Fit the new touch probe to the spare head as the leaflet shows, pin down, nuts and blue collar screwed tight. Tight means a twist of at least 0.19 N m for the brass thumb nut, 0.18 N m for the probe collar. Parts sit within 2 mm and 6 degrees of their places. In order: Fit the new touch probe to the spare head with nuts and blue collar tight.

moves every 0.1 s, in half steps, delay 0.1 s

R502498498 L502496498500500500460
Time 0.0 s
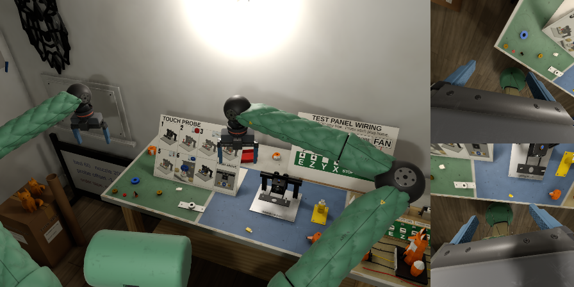C536 R510691480500600500600500492110e612655408 L365697528500600500600500492110e291661427

L507510495500490500460
L515534492500474500460
L523558490500466500460
L530576487500462500470e507512517
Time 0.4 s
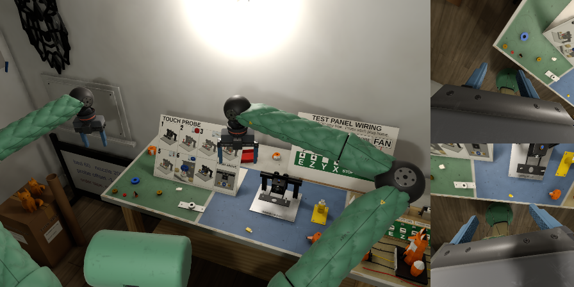C536 R510691480500600500600500492110e612655408 L368704527500600500600500508043e291662428

L532582487500462500500e509510519
L534584487500462500500e510514523
L534588487500462500500e510516525
L534586487502464500500e512516526
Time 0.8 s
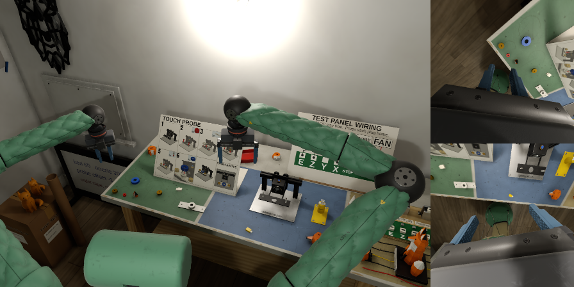C536 R510691480500600500600500492110e612655408 L375723525500600500593500536034e291665430

L532588487502462500500e512518528
L526586488500462500500e507540533
L523590489500462500500e503552536
L517594493500462500500e505546534
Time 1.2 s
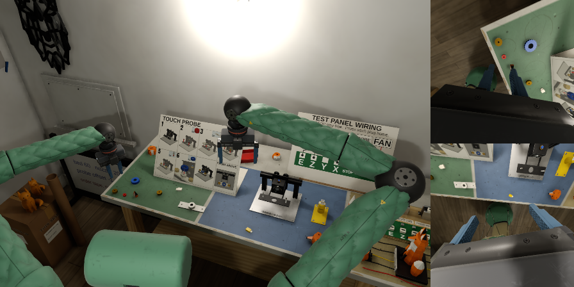C536 R510691480500600500600500492110e612655408 L381743523499600500580501561034e291672435

L511582494502462500500e510528529
L505566495502462500500e511518523
L503546495500470498500e509520519
L502530498500480498500e505526518
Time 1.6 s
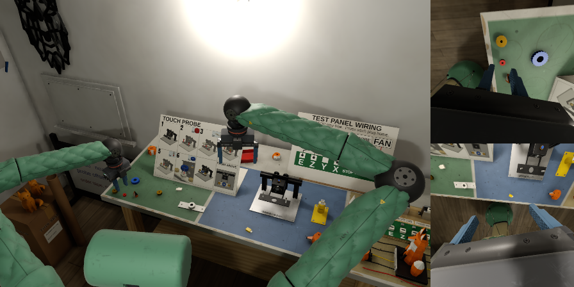C536 R510691480500600500600500492110e612655408 L382757522499600500562501578034e292675437

L502516498500488500500e505524518
hold
L502498498
L502496498502500500500
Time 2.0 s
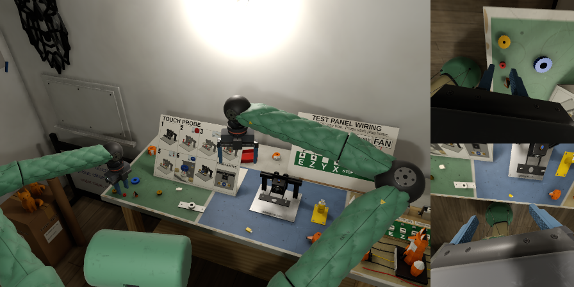C536 R510691480500600500600500492110e612655408 L382761522500600499557501582034e291679439

hold
hold
L500510500
L502528500
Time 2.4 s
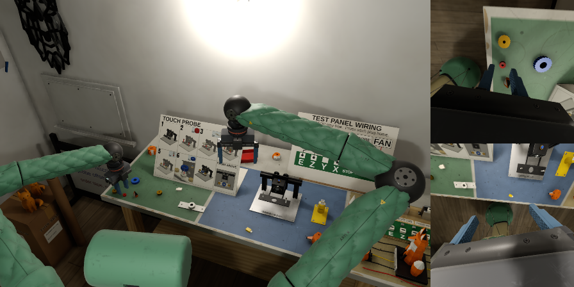C536 R510691480500600500600500492110e612655408 L383761523500600500556500583034e291679439

L502536498
L502526498
L502514498
hold
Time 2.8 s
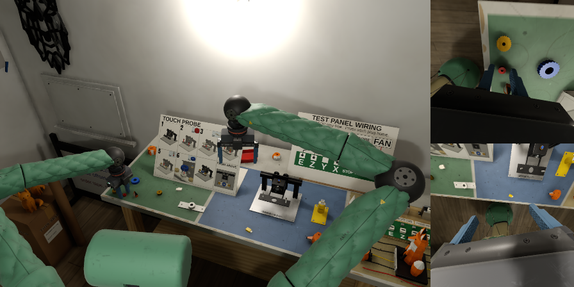C536 R510691481500600500600500492110e612655408 L383768523500600500557500582034e291682440

hold
L500496498500500500476
hold
L500498498
hold
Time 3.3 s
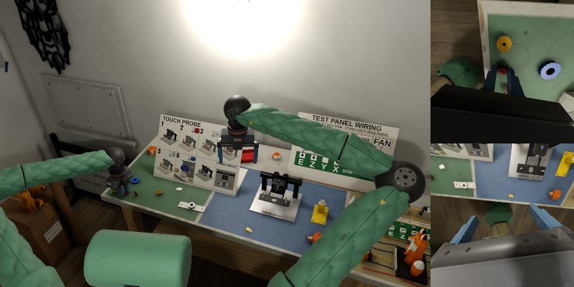C536 R510691480500600500600500492110e612655408 L383768523500600500557500582015e291682440

hold
L502498498500500500495
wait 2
R506498497 L500494498
R528496496 L500474498e509490505
R556492496500502500500 L504446497e510480502
R586490495500504500500 L517418495500498500500e515470504
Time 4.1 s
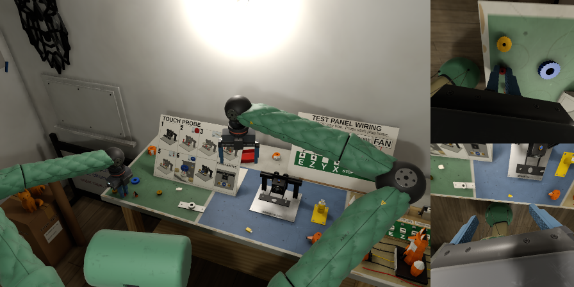C536 R514691480500600500600500492110e615657405 L383765523500600500557500582014e291680439

R602490493 L533406491e524464509
R612490493500502500500 L559414487500498500500e537460521
R611490495500504500500 L579436484500496500500e552462535
R609490498 L595454484e563462545
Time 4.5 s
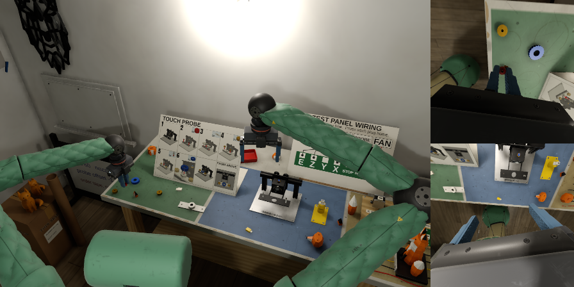C536 R535689480500600500599500490110e625666393 L392748521500600500555500583014e297671441

R609490496500504500500 L602468481500496500500
R606490494e529536461 L604478480
R604488494502502498500e525532464 L604486480500498500500
R606488494502502498500e521530466 L604490478500498500500
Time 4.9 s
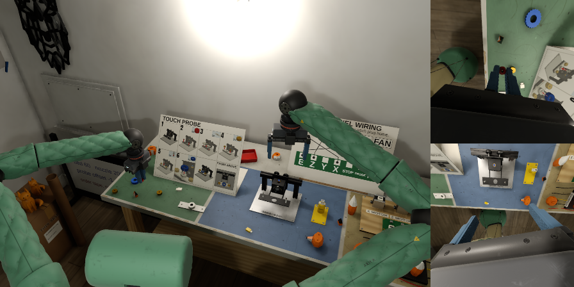C536 R559688479499600500599501488110e632674383 L414742517500600500553500585014e311664450

R604488494500504500500e518528471 L602492479500496498500
R602488495e515528478 L602492481500496498500
R603488497500502498500e513526480 L602492481
R603488497500504498500e511522482 L602494479500498498500
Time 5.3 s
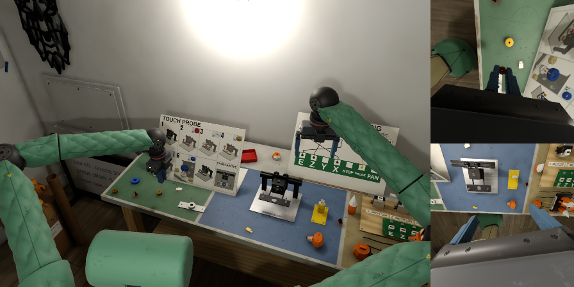C536 R582686479499600500599501485110e637681375 L437740513499600500551500586014e328659459

R604488494e509520482 L602492479500496498500
R604488494502502498500e508514483 L602492481502496500500
R604488494502504498500e505504481 L604494478
R602486495e501490482 L606492478500498498500
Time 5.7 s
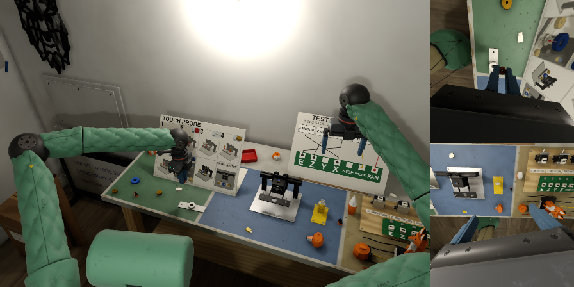C536 R606684478499600500599501483110e639684369 L459739510499600500549500587014e347655466

R604486494500502498500e499488482 L604492480500496498500
R605486496500504498500e497486490 L602492481
R599486497e495482495 L602492481500496500500
R582488496e496486501 L604492478
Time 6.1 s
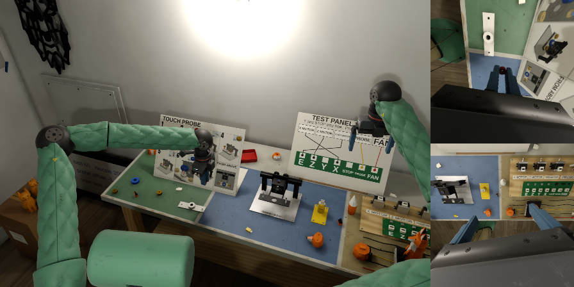C536 R626683478499600500598501481110e639683365 L480739506500600500547500588014e362653469

R558490495e497490505 L602492479502498498500
R528494498 L602492479502496498500
L602492481e611510510
R496494499 L604492480500496500500e614512507
